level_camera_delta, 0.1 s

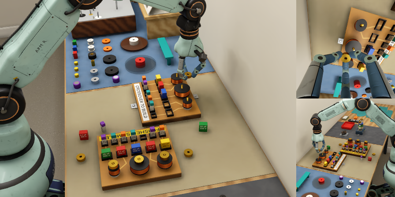R 103 711 1008, 0 100 0, -99 0 11, 19, tips 0 -18 146, 15 9 146, -15 9 146. Base. Camera 809, -3 63 78, 100 5 0

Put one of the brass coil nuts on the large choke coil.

R482503486500488500485t500511496i487492493m514493493
